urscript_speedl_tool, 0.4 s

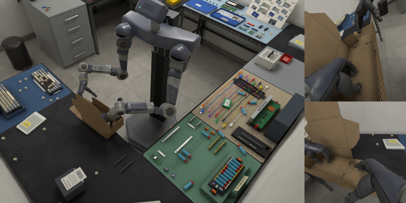R -402 1246 1101, 56 74 -38, -59 3 -81, 93, tips 15 -7 125, 21 101 125, 4 101 125, -12 102 122, -28 100 105. L -262 1277 913, 3 100 0, 99 -3 -14, 29, tips 15 -25 124, 21 -71 125, 4 -68 125, -13 -68 121, -27 -70 109. Base. Camera 2075, 2 75 66, 100 -3 0

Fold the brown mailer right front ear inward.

speedl(in_tool([0.028, 0.108, 0.020, -0.21, -0.09, 0.24]), a=5) # right
rq_move(7) # right
set_thumb([0.000, 0.000, 0.000]) # right
set_index([0.000, 0.000, 0.000]) # right
set_middle([0.000, 0.000, 0.000]) # right
set_ring([0.000, 0.000, 0.000]) # right
set_little([0.000, 0.000, 0.000]) # right
speedl(in_tool([0.000, 0.001, 0.000, 0.00, 0.00, 0.00]), a=5) # left
rq_move(161) # left
set_thumb([0.000, 0.000, 0.000]) # left
set_index([0.001, 0.005, 0.003]) # left
set_middle([0.000, 0.000, 0.000]) # left
set_ring([0.000, 0.000, 0.000]) # left
set_little([0.000, 0.000, 0.000]) # left
set_base([0.000, 0.000, 0.000])
